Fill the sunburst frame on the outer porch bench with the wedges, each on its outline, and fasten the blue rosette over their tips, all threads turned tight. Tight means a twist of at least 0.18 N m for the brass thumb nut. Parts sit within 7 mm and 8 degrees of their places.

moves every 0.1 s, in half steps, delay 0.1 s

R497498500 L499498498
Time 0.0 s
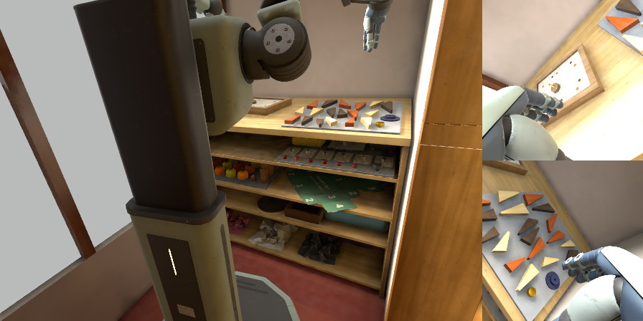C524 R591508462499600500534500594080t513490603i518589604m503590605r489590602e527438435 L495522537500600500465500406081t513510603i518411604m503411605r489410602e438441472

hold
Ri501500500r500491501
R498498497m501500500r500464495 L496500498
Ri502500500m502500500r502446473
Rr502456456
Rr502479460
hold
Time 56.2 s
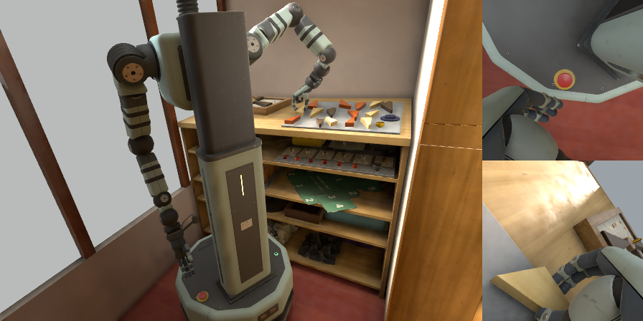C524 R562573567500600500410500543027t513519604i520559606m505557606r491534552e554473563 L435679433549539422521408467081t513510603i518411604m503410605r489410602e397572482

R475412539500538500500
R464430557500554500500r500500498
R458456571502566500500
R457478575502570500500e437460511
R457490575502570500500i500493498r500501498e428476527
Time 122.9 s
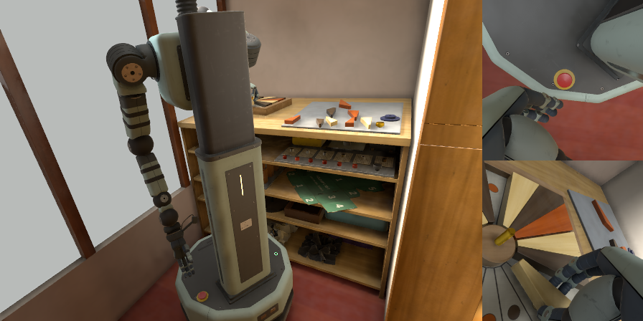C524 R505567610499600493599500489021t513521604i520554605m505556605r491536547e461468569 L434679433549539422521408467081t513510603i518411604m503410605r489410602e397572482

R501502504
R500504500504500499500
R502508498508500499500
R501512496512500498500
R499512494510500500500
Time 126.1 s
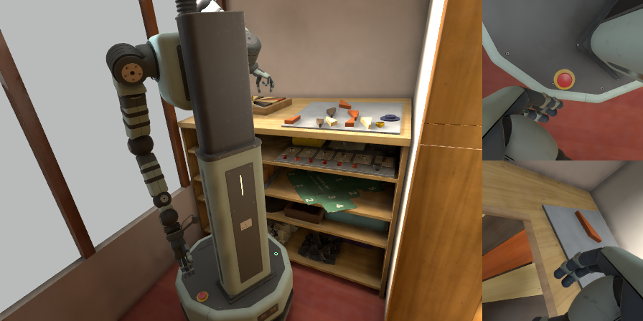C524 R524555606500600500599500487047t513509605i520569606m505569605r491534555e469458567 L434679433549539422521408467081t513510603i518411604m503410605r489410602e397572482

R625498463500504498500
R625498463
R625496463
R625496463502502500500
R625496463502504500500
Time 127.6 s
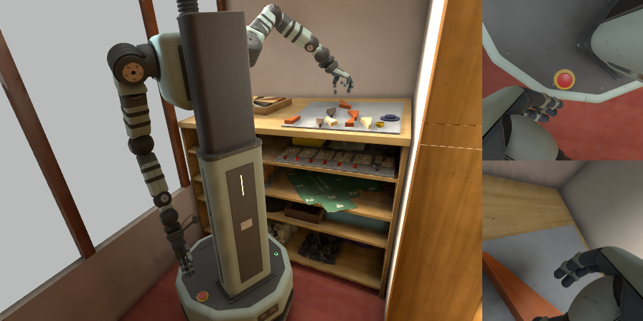C524 R617563582500600500598500480047t513509605i520569606m505569605r491534555e535473578 L435679433549539422521408467081t513510603i518411604m503410605r489410602e397572482

R498502498
hold
R500498498
R502510500500502500500t500503500i500499500m500499500
R506534501500504500500t500508500i499496500m500497500r500500499
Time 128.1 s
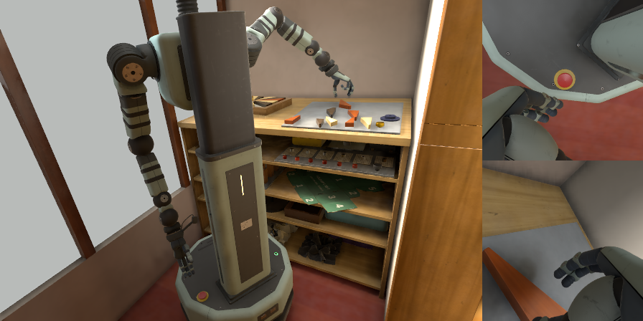C524 R617566582500600500598500480047t513509605i520569606m505569605r491534556e536475578 L434679433549539422521408467081t513510603i518411604m503410605r489410602e397572482

R506548501500504502500t500502500i500499500m500499500r501500500
R504546499t500499500r501500500
R500530498r500500501
R499512496
R500500498502500498500
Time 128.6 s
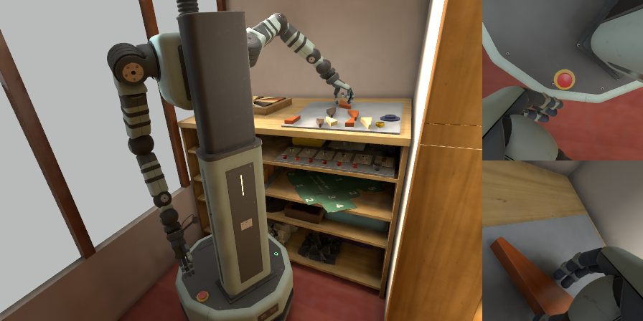C524 R618576582499600500598501478043t513512605i520567606m505568605r492534555e541481578 L435679433549539422521408467081t513510603i518411604m503410605r489410602e397572482

hold
hold
Rt500504500i500496500m500496500
Rt500505500i500495500m500495500
Rt500505500i500495500m500495500
Rt500505500i500494500m500495500
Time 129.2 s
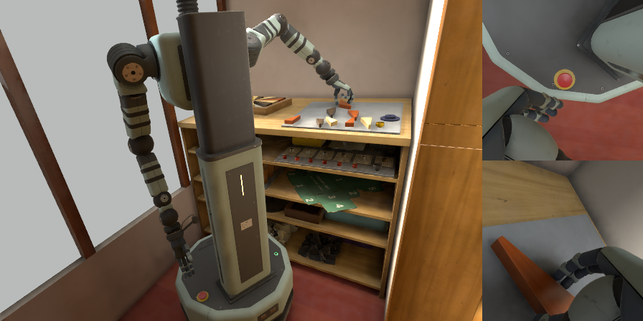C524 R618576582500600500598500478040t513513605i520566606m505566605r492534556e541481578 L434679433549539422521408467081t513510603i518411604m503410605r489410602e397572482

Rt500501500i500494500m500497500
Rt500499500i500494500m501500500
Rt500503499i500499499m500498499
Rt501509499i499498499m500497499r500500498
Rt501514498i499497499m500494499
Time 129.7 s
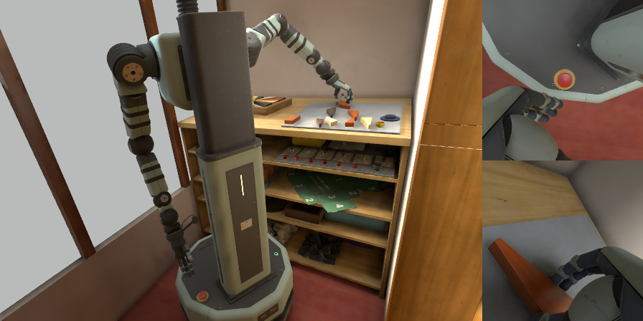C524 R618576582500600500598500478034t512514605i520559606m505562605r492534556e541481578 L434679433549539422521408467081t513510603i518411604m503410605r489410602e397572482

Ri499495499m500494499r500500497
R497484496t501512498i499494499
R498456498m500493498r500500498
R486428501r500500498
R462408505500496500500r500500498
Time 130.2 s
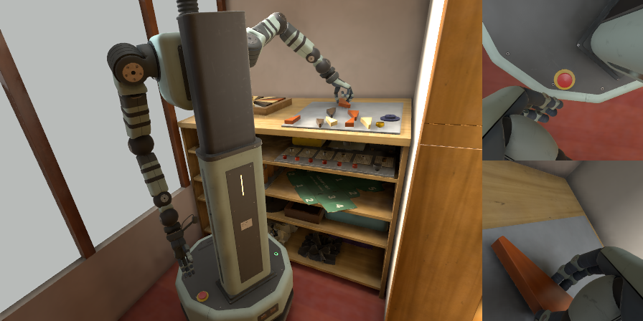C524 R618573582500600500598500478031t513517605i520560605m505562606r492534553e539479578 L435679433549539422521408467081t513510603i518411604m503410605r489410602e397572482

R429412511500492500500e420434506
R398436518500488500500i500494499r500500498e402442507
R376466522500486500500e395454505
R366488524500484502500e394464501
R366496524498484502500t500512498r500501498
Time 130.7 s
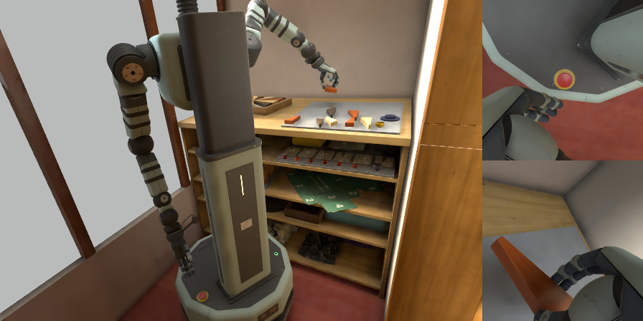C524 R598555586501600501599499486031t513516605i520559605m506562605r492534550e518463579 L434679433549539422521408467081t513510603i518411604m503410605r489410602e397573482

R368500524500486502500
R366500524500486500500
R366500524500484500500
R364500524500484502500m499494498r500501499
R364500524500484502500
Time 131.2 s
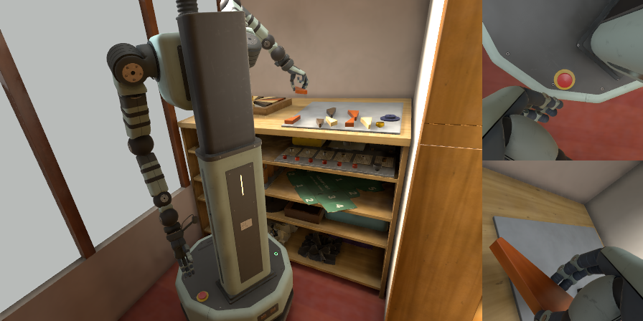C524 R562555593501600500600499500031t513516605i520559605m506562605r492535548e489458576 L434679433549539422521408467081t513510603i518411604m503410605r489410602e397572482

R366498524500484502500
R366500524500484502500
R370506523500486502500
R380518520498486500500e458496461
R407530517500490500500e492494487
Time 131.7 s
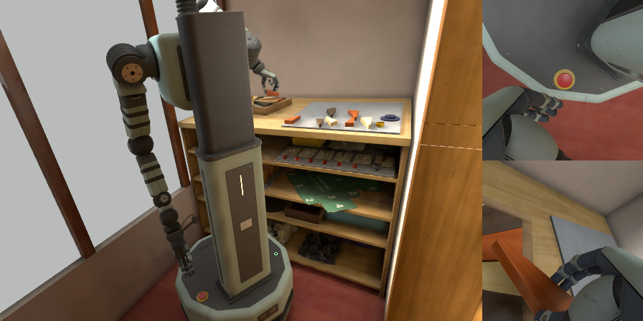C524 R527555599500600500599500514031t513516605i520559605m505562605r492536547e464457562 L434679433549539422521408467081t513510603i518411604m503410605r489410602e397572482

R447544512500494502500e509506517
R478540504e510514525
R494522501e507510515
Re503502504
hold
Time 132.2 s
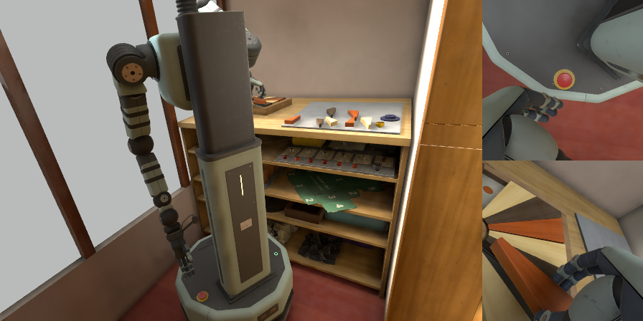C524 R513564602500600500598500519031t513516605i520559605m505562605r492536547e464458564 L434679433549539422521408467081t513510603i518411604m503410605r489410602e397572482

hold
R505504493498498500500
R506510489496498499500
R504514491494498499500
R502516498491500497500
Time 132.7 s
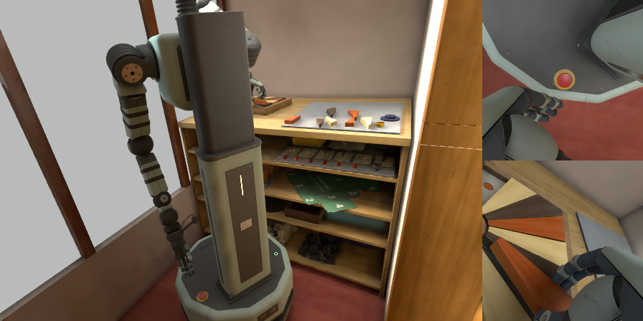C524 R514565601500600498598500520031t513516605i520559605m505562605r492536547e464459564 L434679433549539422521408467081t513510603i518411604m503410605r489410602e397573482

R501512504
R499504508
R498500511
R498498511
R498498511
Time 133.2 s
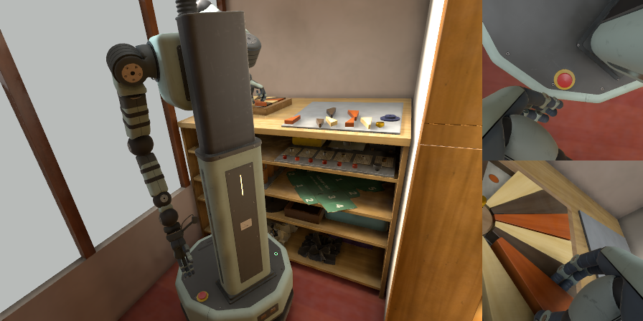C524 R514567602501600495598500520031t513516605i520559605m505562605r492536547e464462567 L434679433549539422521408467081t513510603i518411604m503410605r489410602e397573482

R498498513
R499502506506500501500
R500504500511500502500
hold
hold
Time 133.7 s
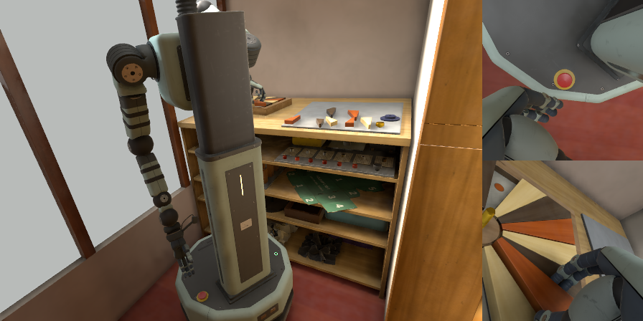C524 R513568605501600498598500520031t513516605i520559605m505562605r492536547e464462567 L434679433549539422521408467081t513510603i518411604m503410605r489410602e397573482

hold
Rt500506499i499497499m500497499
Rt501500500i500499500m500499500
Rt500499500i500501500m500501500
R502498498
Rt500499500i500501500m500501500
Ri500502500m500502500
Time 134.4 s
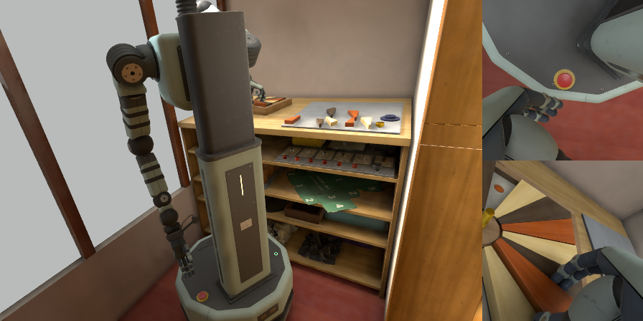C524 R513568605500600499598500520035t513514605i520560606m505563605r492536547e464462567 L434679433549539422521408467081t513510603i518411604m503410605r489410602e397573482

Rt500495500i500505500m500505500
Rt500496500i500507500r500499504
Rt500498500i500505500m500503500
Rr500499505
R502486498r500499505
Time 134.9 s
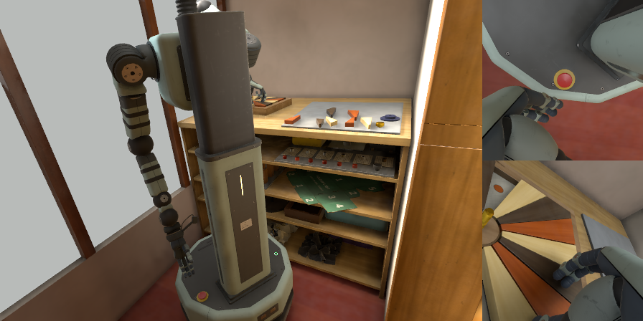C524 R513568605500600499598500520044t512511605i520567606m505568605r492535550e464462567 L434679433549539422521408467081t513510603i518411604m503410605r489410602e397573482

R505460495
R525442483500504500500
R559440465500510500500r500500501
R590454449500514500500
R609474440500518500500
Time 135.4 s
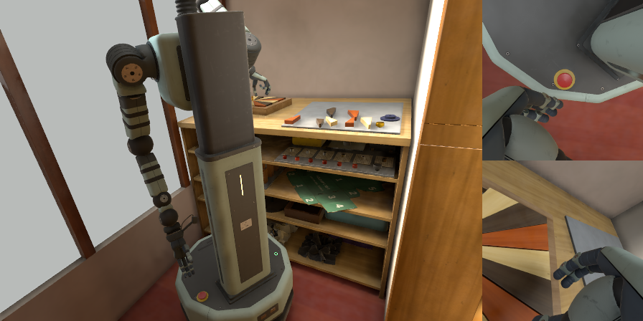C524 R521557600500600499599500516044t512511605i520567606m505568605r492534555e468454563 L434679433549539422521408467081t513510603i518411604m503410605r489410602e397573482

R617490436500520500500
R618496434500520500500
R618498430500520498500
R614498425502520498500
R609498417502520498500
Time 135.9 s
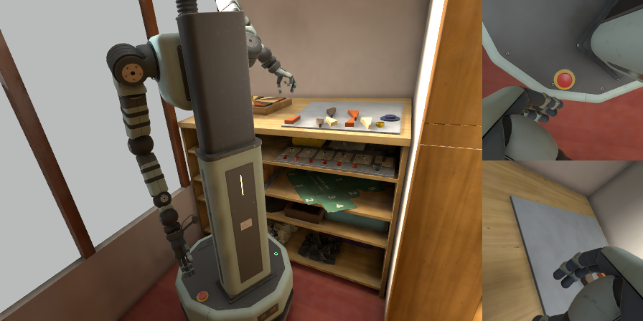C524 R552555583500600499600500498044t512511605i520567606m505568605r492534555e487449568 L434679433549539422521408467081t513510603i518411604m503410605r489410602e397573482

R604498410500520500500
R596498403500522500500
R587498397500522498500
R578496391500522498500
R569496384500522498500
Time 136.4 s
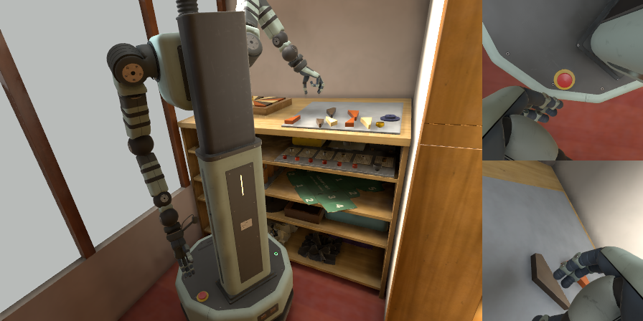C524 R577555559500600500598500479044t512511605i520567606m505568605r492534555e513449568 L435679433549539422521408467081t513510603i518411604m503410605r489410602e397573482

R561498377500522500500e570516492
R552498373500522500500e562534507
R548496373500520498500e566538504
R544496372500520498500e577546498
R541508377500520498500e584566501
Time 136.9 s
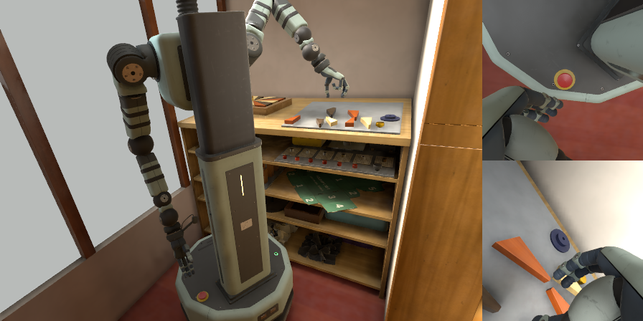C524 R592555528499600500592501461044t512511605i520567606m505568605r492534555e532454566 L434679433549539422521408467081t513510603i518411604m503410605r489410602e397572482

R539524387500518498500e588588503
R528540418500514498500e577588498
R514550455e555572498
R503542481500504500500e530550499
R499520494
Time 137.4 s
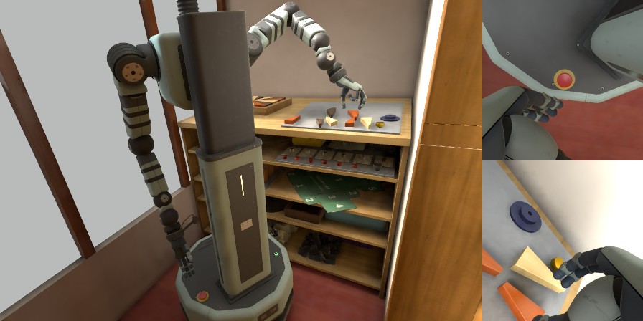C524 R600565507500600500587500450044t512511605i520567606m505568605r492534555e552473566 L435679433549539422521408467081t513510603i518411604m503410605r489410602e397572482

hold
hold
hold
R498524500t500504500i500496500m500496500
R496548501502502500500t500505500i500495500m500495500
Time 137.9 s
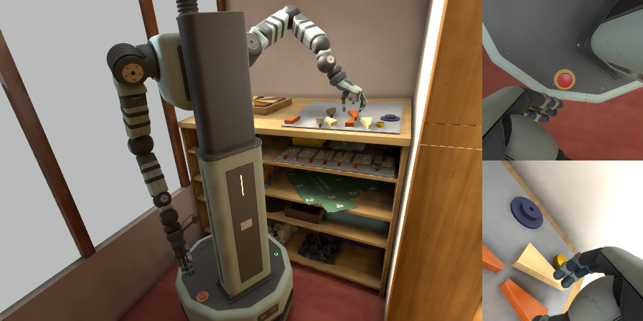C524 R600566506500600500586500449043t512511605i520567606m505568605r492534555e553476566 L434679433549539422521408467081t513510603i518411604m503410605r489410602e397573482

R496554501t500505500i500495500m500495500
R498544500t500505500i500494500m500495500
R498524500t500505500i500494500m500495500
R498506498t500505500i500494500m500495500
Rt500505500i500494500m500495500
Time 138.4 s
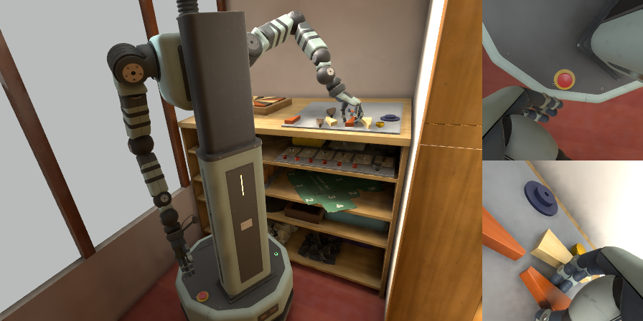C524 R599577507500600501586501448028t513518605i520558606m505560605r492534555e557482564 L435679433549539422521408467081t513510603i518411604m503410605r489410602e397573482

Rt500506500i500494500m500495500
Rt500506500i500494500m500495500
Rt500503500i500494500m500494500
Rt500504499i499498499m500498499
Rt501509497i499496498m500497498r500500499
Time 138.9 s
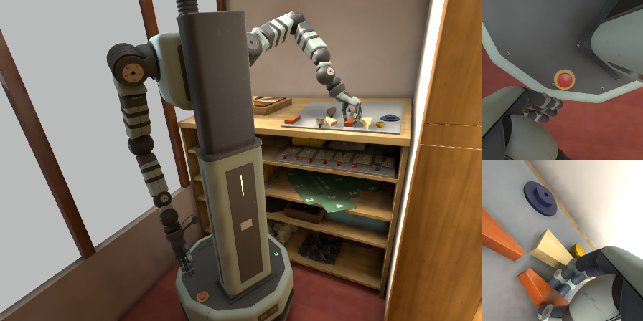C524 R599577507500600501586500448018t513522605i521552606m505554606r492534555e557482564 L434679433549539422521408467081t513510603i518411604m503410605r489410602e397573482

Rt501515496i499496498m500496498r500500497
R498494498t501514496i499495498m500495498
R498474498i499493498m500494498
R498446500r500500498
R495418507500502500500r500500498
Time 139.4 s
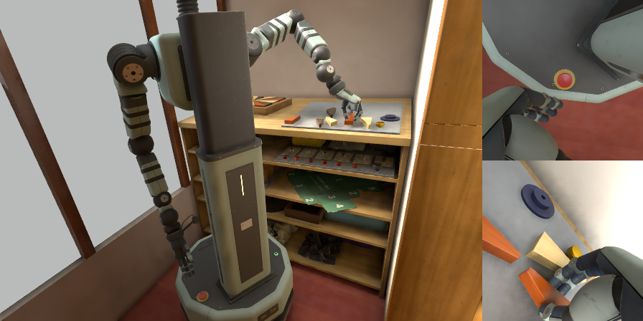C524 R599575507500600501586500448017t513524605i520552605m505555606r492534552e556481565 L435679433549539422521408467081t513510603i518411604m503410605r489410602e397573482

R491402520r500500498
R485406550500504500500
R476424582500504500500r500500498
R464456604500506500500
R451484610500506500500
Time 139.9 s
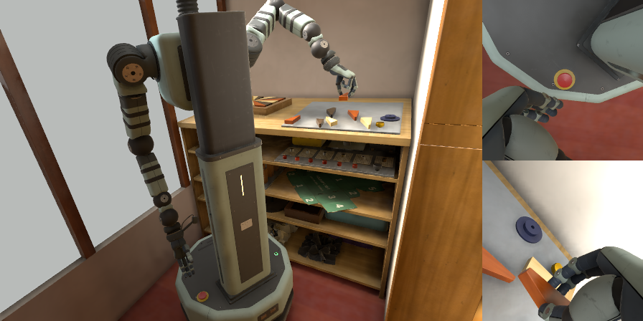C524 R596552520500600500584500446017t513524605i520552605m506555606r492534549e538466572 L434679433549539422521408467081t513510603i518411604m503410605r489410602e397573482

R438498607500506500500r500501499
R425500601502506500500
R413500593502506500500
R410500585502504502500
R412500575502504502500r500501499
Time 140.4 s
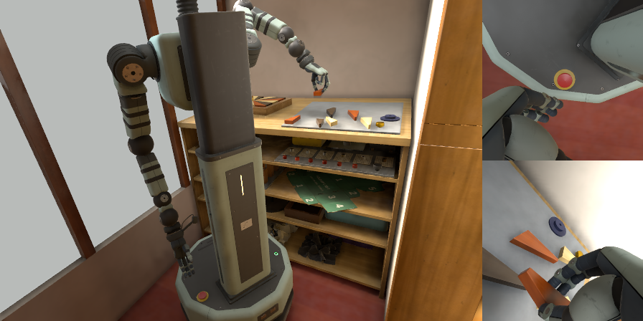C524 R577551547501600500581499442016t513524605i520552605m506555606r492535548e505463581 L434679433549539422521408467081t513510603i518411604m503410605r489410602e397573482

R418500565500504502500
R434500552500504500500
R452500537
R473500519
hold
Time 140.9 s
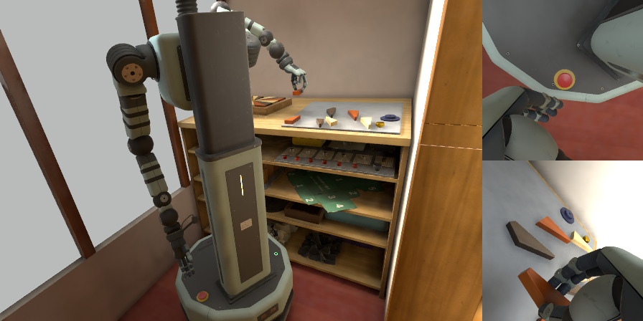C524 R559551561501600500579499439016t513524605i520552605m506555606r492536547e480464577 L434679433549539422521408467081t513510603i518411604m503410605r489410602e397573482

hold
hold
hold
B501501500
B505508500
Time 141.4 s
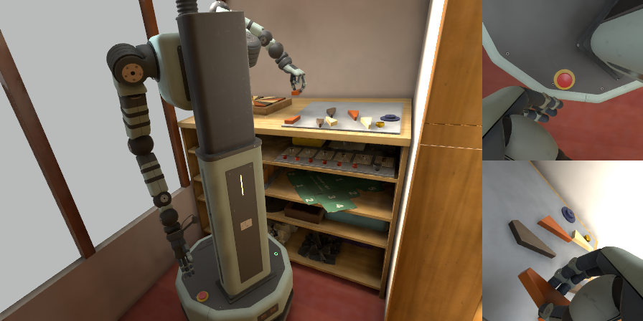C524 R559551561500600500580500439016t513524605i520552605m506555606r492536547e479463577 L434679433549539422521408467081t513510603i518411604m503410605r489410602e397573482

B514520500
B522533500
B526540500
B525539500
B520530500
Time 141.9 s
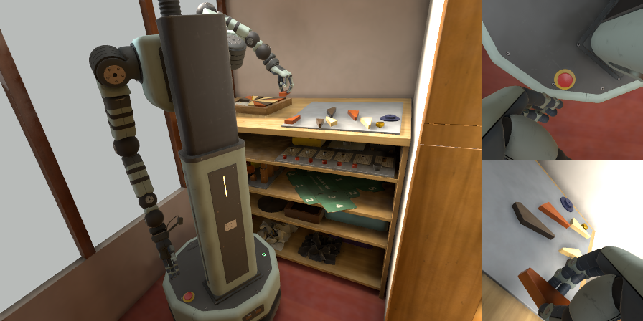C524 R541551561501600500580499439016t513524605i520552605m506555606r492536547e464463577 L417679433549539422521408467081t513510603i518411604m503410605r489410602e382573482

B511516500
hold
hold
Rt502512497i499494498m499493497
hold
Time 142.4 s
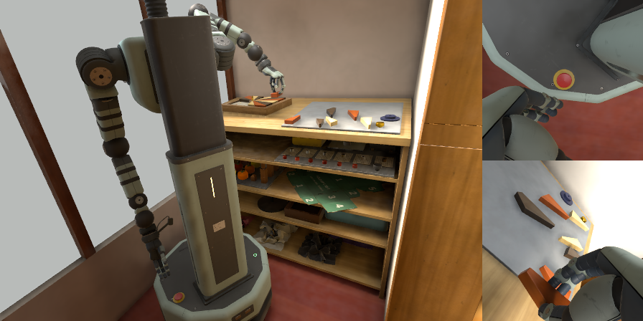C524 R536551562500600500579500439016t513524605i520552605m506555606r492536547e456463578 L411679434549539422521408467081t513510603i518411604m503410605r489410602e373573483

hold
hold
hold
hold
hold
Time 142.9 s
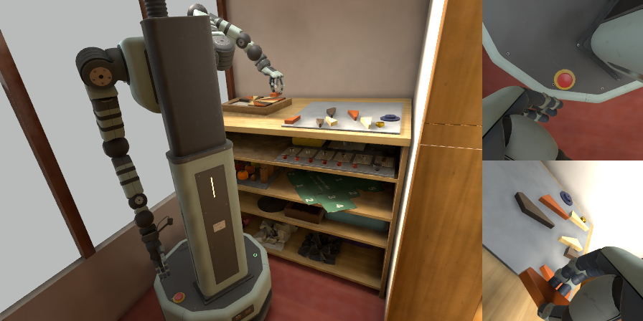C524 R535551562500600500580500439017t513524605i520552605m505554605r492536547e455463577 L410679434549539422521408467081t513510603i518411604m503410605r489410602e373573483

hold
E496500
E476500
E446500
E415500
E400500
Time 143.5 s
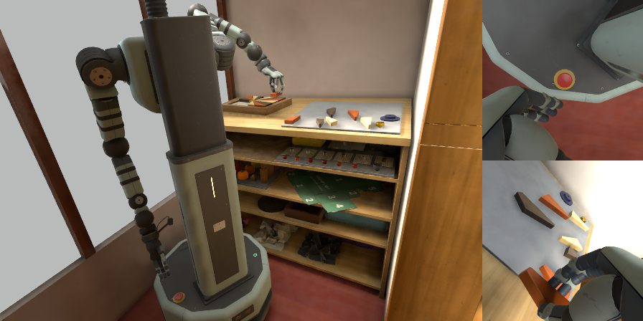C524 R535551562500600500580500439017t513524605i520552605m505554605r492536547e455463577 L410679434549539422521408467081t513510603i518411604m503410605r489410602e373573483

E406500
E432500
hold
hold
hold
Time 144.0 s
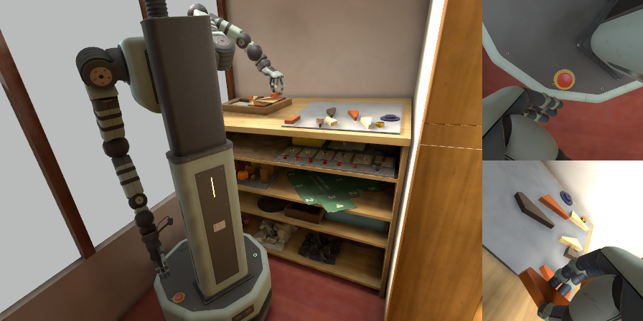C524 R535551562500600500580500439017t513524605i520552605m505554605r492536547e455463577 L410679434549539422521408467081t513510603i518411604m503410605r489410602e373573483

hold
hold
hold
R486500517500502500500
R468502540500504500500
R452504564500506500500t500513496m500494498
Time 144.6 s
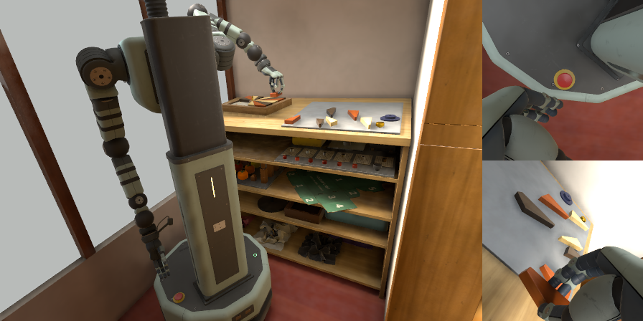C524 R534551563500600500579500439017t513524605i520552605m505554605r492536547e454463577 L410679434549539422521408467081t513510603i518411604m503410605r489410602e373573483

R441506579501508502500
R432506589501510502500
R428506595501510502500
R426506599501510502500e490506498
R426508599501510502500
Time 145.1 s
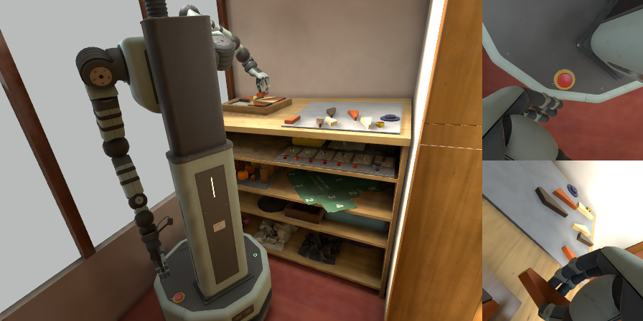C524 R518552584500600500574500433016t512524605i520552605m505554605r492536547e446464573 L410679434549539422521408467081t513510603i518411604m503410605r489410602e373573483

R426508599500510500500
R428510598501510502500
R435520587501510502500
R444532573501510502500
R465542548
